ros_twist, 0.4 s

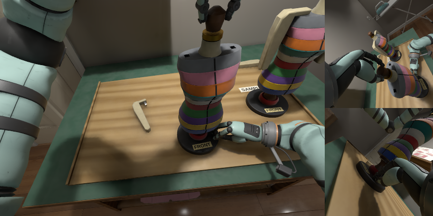R 496 -22 32, 4 65 -76, 4 75 66, 0, tips 10 42 102, 18 40 105, 2 45 107. L 496 32 363, 2 -1 -100, -76 64 -2, 8, tips 2 -25 104, 22 -54 106, 5 -37 59. Base. Head 18 31. Camera 241 27 443, 60 27 -75, 30 -95 -10

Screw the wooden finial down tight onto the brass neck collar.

right_twist: {linear: {x: 0.000, y: 0.000, z: 0.000}, angular: {x: 0.00, y: 0.00, z: 0.00}}
right_gripper: {position: 0.000}
right_thumb: {thumb_x: 0.000, thumb_y: 0.000, thumb_z: 0.000}
right_index: {index_x: 0.000, index_y: 0.000, index_z: 0.000}
right_middle: {middle_x: 0.000, middle_y: 0.000, middle_z: 0.000}
left_twist: {linear: {x: 0.000, y: 0.000, z: 0.000}, angular: {x: 0.00, y: 0.00, z: 0.00}}
left_gripper: {position: 0.007}
left_thumb: {thumb_x: -0.022, thumb_y: 0.027, thumb_z: 0.004}
left_index: {index_x: 0.018, index_y: -0.024, index_z: 0.006}
left_middle: {middle_x: 0.000, middle_y: 0.000, middle_z: 0.000}
cmd_vel: {linear: {x: 0.000, y: 0.000}, angular: {z: 0.000}}
head: {pan: 0.00, tilt: 0.00}
